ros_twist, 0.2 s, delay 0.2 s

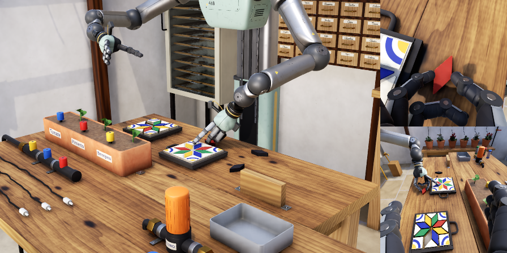R 552 -141 317, 6 95 -32, 100 -4 7, 126, tips 0 -75 145, 23 74 147, 0 74 147, -23 74 147. L 432 234 21, 13 -57 -81, -97 -23 1, 23, tips 0 20 146, 23 -103 128, 0 -20 147, -23 22 98. Base. Camera 1635 1422 646, -64 -70 -32, -73 68 -2

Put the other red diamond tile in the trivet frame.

right_twist: {linear: {x: 0.000, y: 0.000, z: 0.000}, angular: {x: 0.00, y: 0.00, z: 0.00}}
right_gripper: {position: 0.126}
right_thumb: {thumb_x: 0.000, thumb_y: 0.000, thumb_z: 0.000}
right_index: {index_x: 0.000, index_y: 0.000, index_z: 0.000}
right_middle: {middle_x: 0.000, middle_y: 0.000, middle_z: 0.000}
right_ring: {ring_x: 0.000, ring_y: 0.000, ring_z: 0.000}
left_twist: {linear: {x: 0.001, y: -0.003, z: 0.023}, angular: {x: 0.00, y: 0.00, z: 0.00}}
left_gripper: {position: 0.008}
left_thumb: {thumb_x: 0.000, thumb_y: 0.000, thumb_z: 0.000}
left_index: {index_x: 0.000, index_y: 0.000, index_z: 0.000}
left_middle: {middle_x: 0.000, middle_y: 0.000, middle_z: 0.000}
left_ring: {ring_x: 0.000, ring_y: 0.000, ring_z: 0.000}
cmd_vel: {linear: {x: 0.000, y: 0.000}, angular: {z: 0.00}}
